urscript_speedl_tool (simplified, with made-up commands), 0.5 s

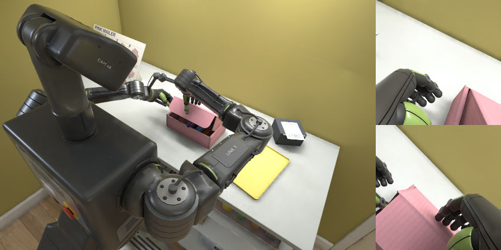R 50 590 777, 2 100 4, 39 -4 92, 59, tips 14 12 125, 21 86 126, 4 87 125, -13 85 122, -27 87 110. L -30 668 887, 76 65 -7, 7 -18 -98, 58, tips 18 -10 124, 21 -83 125, 4 -83 125, -13 -83 122, -28 -86 109. Base. Camera 1565, 4 67 74, 100 -7 0

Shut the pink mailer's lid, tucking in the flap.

right: speedl(in_tool([0.002, -0.001, 0.025, -0.70, -0.01, 0.00]), a=5)
right: rq_move(132)
right: set_thumb([0.000, 0.009, 0.000])
right: set_index([0.000, -0.009, 0.001])
right: set_middle([0.000, -0.009, 0.000])
right: set_ring([0.000, -0.012, 0.000])
right: set_little([0.000, -0.010, 0.000])
left: speedl(in_tool([0.000, 0.000, 0.000, 0.00, 0.00, 0.00]), a=5)
left: rq_move(103)
left: set_thumb([-0.004, -0.003, 0.000])
left: set_index([0.000, 0.000, 0.000])
left: set_middle([0.000, 0.000, 0.000])
left: set_ring([0.000, 0.000, 0.000])
left: set_little([0.000, 0.000, 0.000])
set_base([0.000, 0.000, 0.000])
